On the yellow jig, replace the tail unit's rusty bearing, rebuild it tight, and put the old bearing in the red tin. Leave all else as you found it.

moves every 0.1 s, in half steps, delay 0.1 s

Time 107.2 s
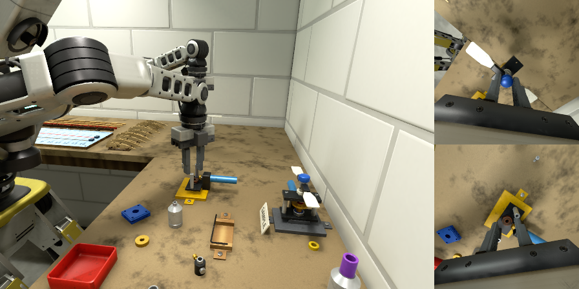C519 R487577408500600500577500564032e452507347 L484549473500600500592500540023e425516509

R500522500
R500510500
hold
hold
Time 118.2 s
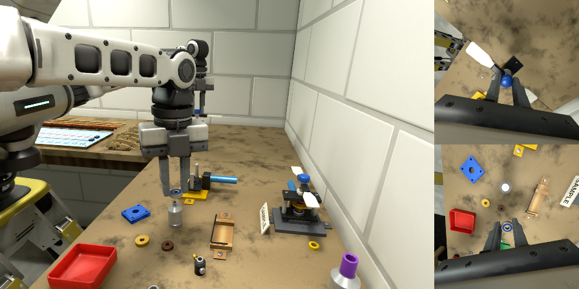C519 R484560354500600500592500539022e438500296 L484549473500600500592500540023e425516509

R506498605500484500500
R506500605502484499500
R507500604502484499500
R506500605500484500500
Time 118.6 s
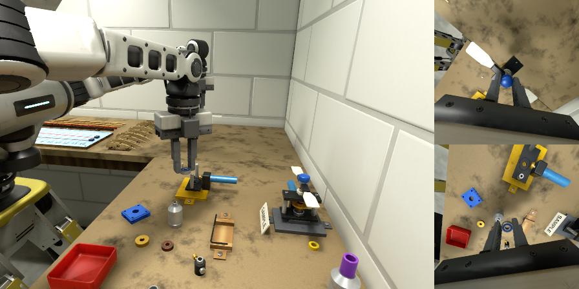C519 R485560378500600500586500550022e446499315 L484549473500600500592500540023e425516509

R506500605500484500500
R506502605502484499500
R505506598502484499500
R502522567502488499500
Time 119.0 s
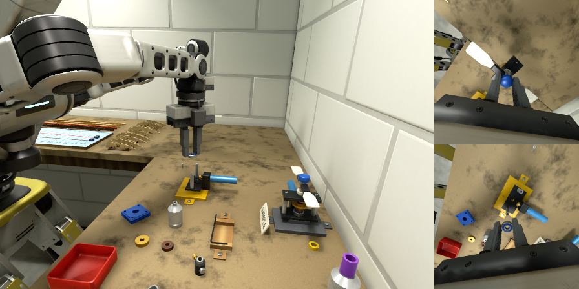C519 R486560402500600500579500561022e451502336 L484549473500600500592500540023e425516509

R503536531e502516530
R502528509
R501508502500500500500
R499500498
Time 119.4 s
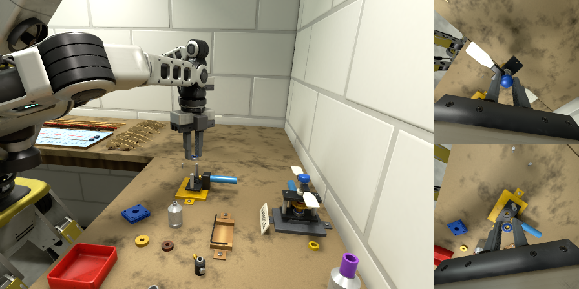C519 R487566408500600500577500564022e451505346 L484549473500600500592500540023e425516509

hold
hold
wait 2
R500520500
R500542500
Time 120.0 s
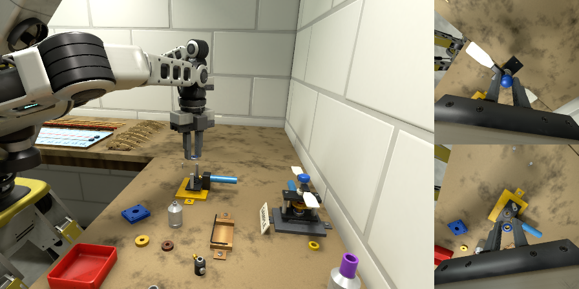C519 R487566408500600500577500564022e451505346 L484549473500600500592500540023e425516509

R501552502
R500550500
R500546500
R500540500
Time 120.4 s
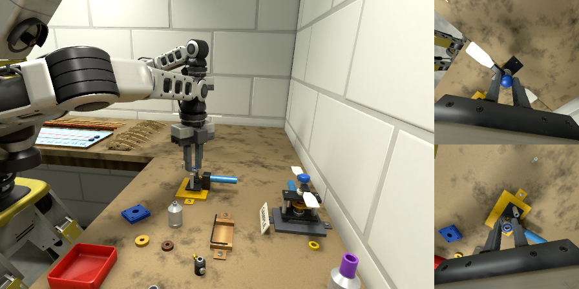C519 R487576408500600500577500564022e452510346 L484549473500600500592500540023e425516509

R500522500
R500506500
hold
hold
R500504500
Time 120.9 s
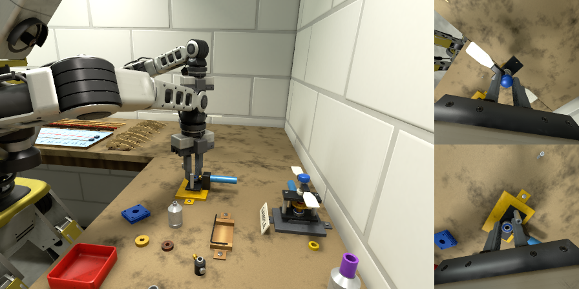C519 R487581408500600500577500564022e453513346 L484549473500600500592500540023e425516509

R499508498
R499510498
R500510500
R500506500
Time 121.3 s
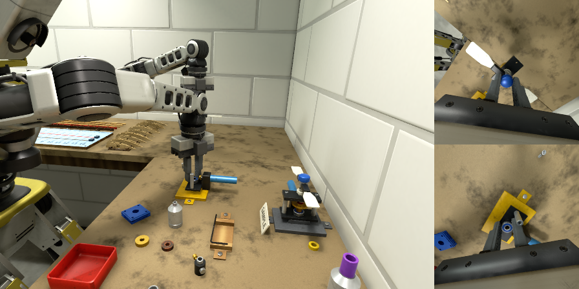C519 R487583408500600500577500564022e453514346 L484549473500600500592500540023e425516509

hold
hold
R500500500
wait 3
R500500500500500500510
R500500500500500500508
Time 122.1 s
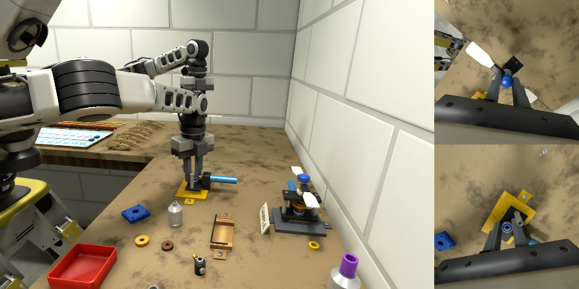C519 R487583408500600500577500564022e453514346 L484549473500600500592500540023e425516509

hold
hold
R500496500
R500488500
R498484501
